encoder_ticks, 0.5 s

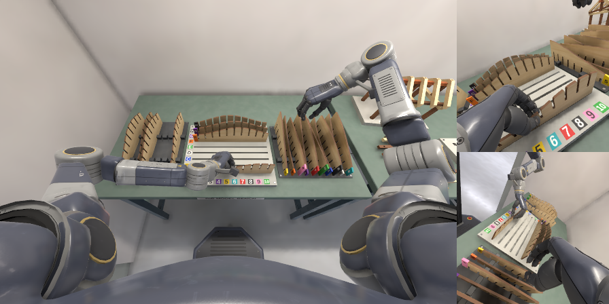R joints 46 77 -58 52 97 -103 -83, 544 -311 235, 0 0 -100, 0 100 0, 16, tips 15 32 124, 24 62 125, 6 63 125, -9 40 66, -22 39 59. L joints 37 62 -121 111 5 -55 107, 405 -14 64, 3 -38 -93, -99 13 -9, 1, tips 15 -39 124, 22 -55 126, 4 -53 125, -13 -51 122, -28 -51 109. Torso joints 672. Base. Head 0 57. Camera 104 -1 663, 54 0 -84, 0 -100 0
2575,2919,1383,2643,3154,877,1109,16,15,32,124,24,62,125,6,63,125,-9,40,66,-22,39,59,2469,2756,674,3311,2103,1423,3264,1,15,-39,124,22,-55,126,4,-53,125,-13,-51,122,-28,-51,109,672,0,0,2048,2049,2700

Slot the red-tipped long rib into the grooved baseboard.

2575,2918,1383,2644,3154,877,1109,16,15,31,124,24,62,125,6,62,125,-9,40,66,-21,39,60,2469,2756,675,3310,2102,1423,3263,12,15,-32,125,22,-62,126,4,-60,126,-13,-58,122,-28,-57,109,672,0,0,2048,2049,2699
